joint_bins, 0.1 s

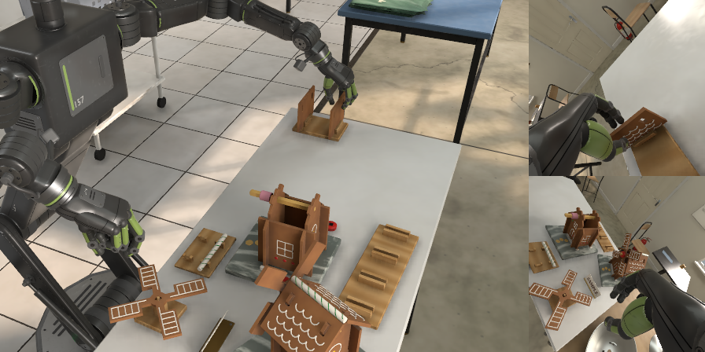R joints 71 79 -47 97 97 -79 -13, 462 -410 282, 0 -1 -100, 87 50 -1, 31, tips 14 24 125, 24 69 126, 6 70 126, -10 40 66, -21 39 60. L joints 87 69 -98 76 75 -44 12, 563 515 105, 0 16 -99, -100 0 0, 23, tips 15 -28 125, 24 -66 126, 6 -67 126, -10 -40 66, -21 -39 60. Torso joints 461. Base. Camera 980 -945 954, -33 73 -60, 91 41 0

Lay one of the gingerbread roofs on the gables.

128 128 128 128 128 128 128 82 128 128 128 128 128 128 128 128 128 128 128 128 128 128 128 128 128 128 128 128 128 128 33 128 125 128 128 130 128 128 130 128 128 128 128 128 128 128 128 128 128 128
